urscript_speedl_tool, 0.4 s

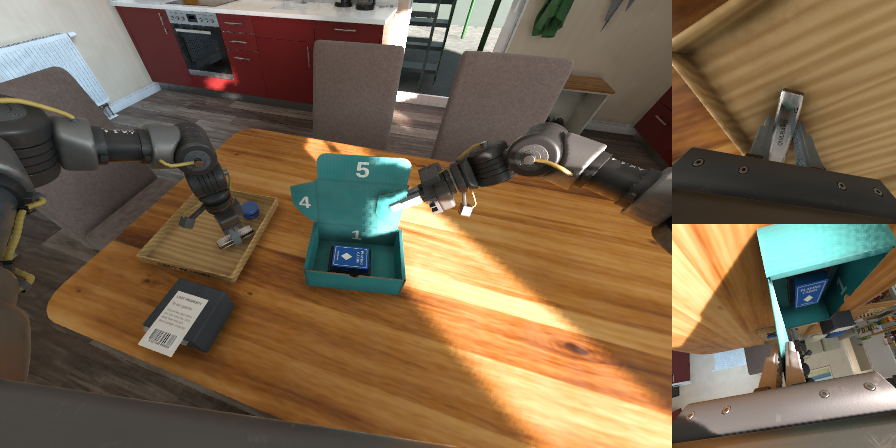R 141 420 433, -82 57 3, -6 -3 -100, 6. L -289 562 448, 0 100 0, -62 0 79, 27. Base. Camera 1343, 0 75 66, 100 0 0

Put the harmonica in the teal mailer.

speedl(in_tool([0.000, 0.000, 0.000, 0.00, 0.00, 0.00]), a=5) # right
rq_move(255) # right
speedl(in_tool([-0.010, -0.029, -0.159, 0.01, 0.01, 0.15]), a=5) # left
rq_move(255) # left
set_base([0.000, 0.000, 0.000])
